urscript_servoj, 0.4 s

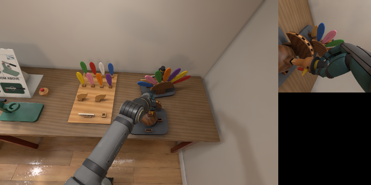R joints 68 53 51 57 -50 36 -33, 542 -453 229, 1 -56 -83, 100 1 1, 20, tips 12 24 106, 19 58 107, 3 57 106. Torso joints 576. Base. Camera 268 -360 770, 53 -5 -85, 1 -100 6
servoj([1.1936, 0.9308, 0.8895, 0.9999, -0.8698, 0.6258, -0.5789])
rq_move(191)
set_thumb([0.012, 0.024, 0.106])
set_index([0.019, 0.058, 0.107])
set_middle([0.003, 0.057, 0.106])
set_torso([0.576])
set_base([0.000, 0.000, 0.0000])

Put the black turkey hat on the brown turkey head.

servoj([1.1952, 0.9334, 0.8843, 1.0082, -0.8726, 0.6151, -0.5747])
rq_move(238)
set_thumb([0.013, 0.040, 0.101])
set_index([0.018, 0.052, 0.105])
set_middle([0.004, 0.049, 0.104])
